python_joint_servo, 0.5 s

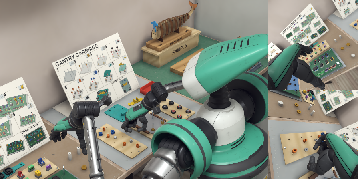R joints 77 45 -80 118 57 -60 31, 453 -18 887, -1 0 -100, 70 71 -1, 11, tips 17 28 106, 17 66 108, 7 43 74, -10 40 66, -21 39 60. L joints -12 73 61 131 85 -98 25, 363 380 1116, 0 0 -100, -100 0 0, 96, tips 15 12 123, 21 -106 124, 4 -106 125, -13 -107 122, -28 -104 102. Torso joints 235. Base. Camera -591 1088 2065, 58 -61 -53, -73 -68 -1
right.servo_j([1.343, 0.781, -1.401, 2.065, 0.995, -1.046, 0.548])
right.gripper.move(0.011)
right.move_thumb(0.017, 0.028, 0.106)
right.move_index(0.017, 0.066, 0.108)
right.move_middle(0.007, 0.043, 0.074)
right.move_ring(-0.010, 0.040, 0.066)
right.move_little(-0.021, 0.039, 0.060)
left.servo_j([-0.212, 1.271, 1.068, 2.279, 1.482, -1.717, 0.444])
left.gripper.move(0.096)
left.move_thumb(0.015, 0.012, 0.123)
left.move_index(0.021, -0.106, 0.124)
left.move_middle(0.004, -0.106, 0.125)
left.move_ring(-0.013, -0.107, 0.122)
left.move_little(-0.028, -0.104, 0.102)
torso.move(0.235)
base.move(0.000, 0.000, 0.000)

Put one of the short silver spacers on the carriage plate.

right.servo_j([1.310, 0.692, -1.421, 2.042, 0.835, -1.112, 0.746])
right.move_index(0.017, 0.065, 0.108)
right.move_middle(0.007, 0.044, 0.073)
left.servo_j([-0.212, 1.270, 1.067, 2.278, 1.482, -1.716, 0.442])
